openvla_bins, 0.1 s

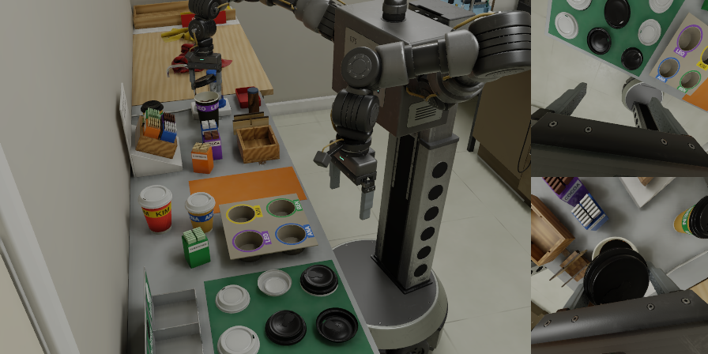R -212 -322 1858, 1 87 49, -97 -12 22, 85. L 179 44 1107, 3 82 57, -41 -51 76, 110. Base. Camera 955, -3 -82 -57

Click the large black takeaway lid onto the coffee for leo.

128 125 127 132 129 126 193 128 128 128 128 128 128 255 128 128 128
